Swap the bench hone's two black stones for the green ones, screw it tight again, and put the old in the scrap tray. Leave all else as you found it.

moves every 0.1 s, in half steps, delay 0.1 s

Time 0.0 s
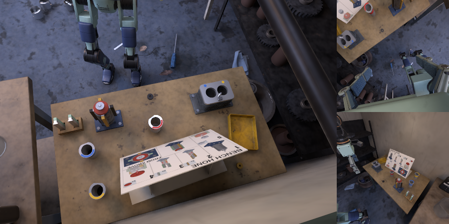C569 R481640403500600501400499506138e433558475

hold
B501501500
B503504500
B506509500
B510514500
B513518500
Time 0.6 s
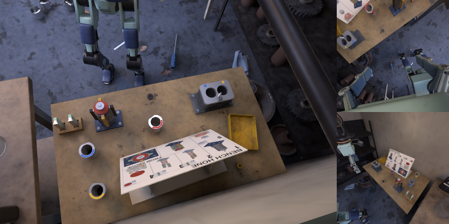C569 R482640402500600501400500506138e435558474

B516522500
B519525500
B521528500
B523531500
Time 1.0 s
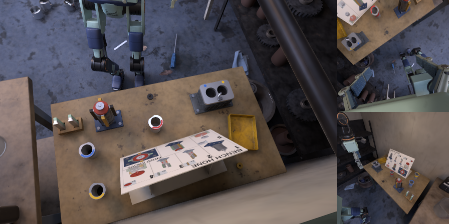C569 R491640395500600501400500506138e444558467

B524534500
B525535500
B527537500
B528538500
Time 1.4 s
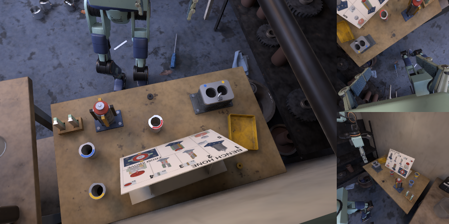C569 R505640383500600501400500506138e457558456

B528538499
B528537499
B527537500
B526536500
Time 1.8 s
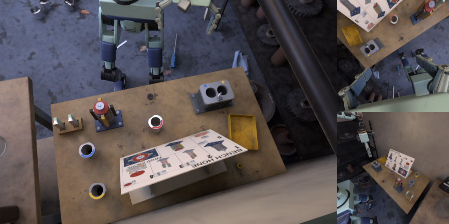C569 R520640370500600501400499506138e473558442

B525535500
B523532500
B521528500
B519526500
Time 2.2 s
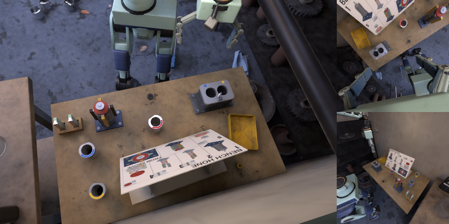C569 R535640358499600501400499506138e487558431

B516522500
B513518500
B511514500
B508510500
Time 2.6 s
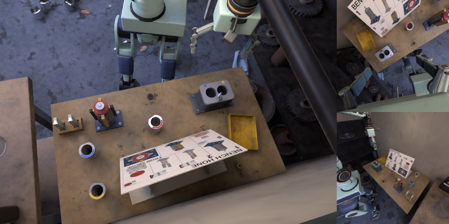C569 R544640351499600501400499506138e497558423

B504506500
hold
hold
hold
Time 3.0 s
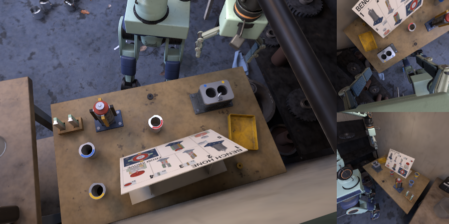C569 R547640348499600501400499506138e499558420

hold
hold
R494496498500504500460
R483496496498510499460
R462502492498518499460
